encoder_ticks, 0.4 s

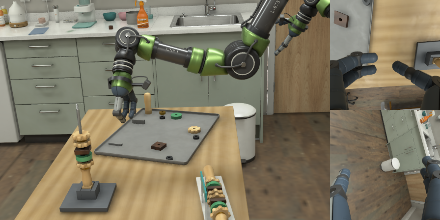R joints 6 -15 135 19 -97 30, 496 -230 241, 83 -12 -54, 38 -58 72, 126, tips 0 -75 146, 12 74 147, -12 74 147. L joints 47 22 86 -40 -96 -111, 390 660 159, 0 1 -100, -57 82 1, 24, tips 0 21 129, 12 -20 130, -12 -21 130. Torso joints 753. Base. Camera -695 1393 675, 72 -59 -35, -65 -76 -6
2111,1880,3583,2260,943,2386,126,0,-75,146,12,74,147,-12,74,147,2585,2301,3024,1598,960,784,24,0,21,129,12,-20,130,-12,-21,130,753,0,0,2048

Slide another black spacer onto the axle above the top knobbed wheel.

2112,1880,3583,2261,943,2385,126,0,-75,146,12,74,147,-12,74,147,2454,2259,3029,1590,945,859,24,0,21,130,12,-20,131,-12,-20,131,753,0,0,2048
